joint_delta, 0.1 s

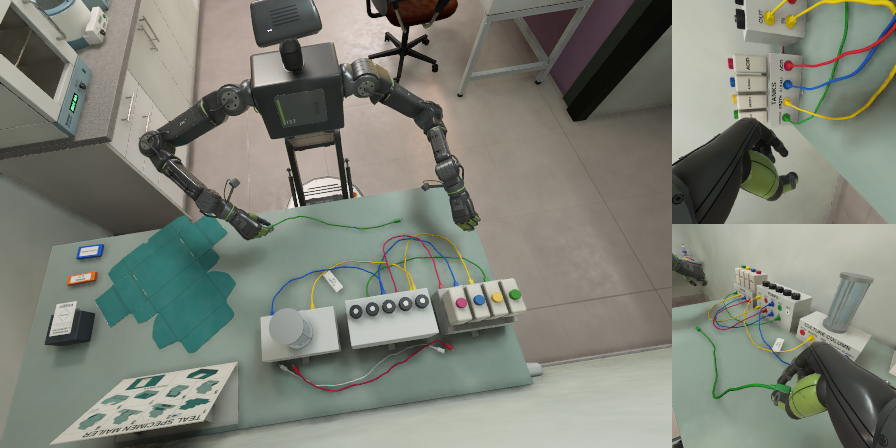R joints 40 73 -53 118 96 -38 10, 407 -187 167, -17 49 -86, 88 46 9, 2, tips 16 34 124, 16 57 125, 7 45 63, -10 43 56, -22 42 51. L joints 3 51 3 102 22 -56 -22, 499 529 127, 24 67 -71, -94 34 1, 13, tips 15 -27 124, 15 -67 125, 6 -43 74, -10 -40 66, -22 -39 60. Torso joints 463. Base. Camera 909 57 1175, -42 -1 -91, 14 99 -7

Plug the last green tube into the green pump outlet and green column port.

R454500496432562506385499t502520493i503481492m500500501r500500500l501500500 L500500500500500500500499t500500500i500500500m500500500r500500500l501500500 B500500500
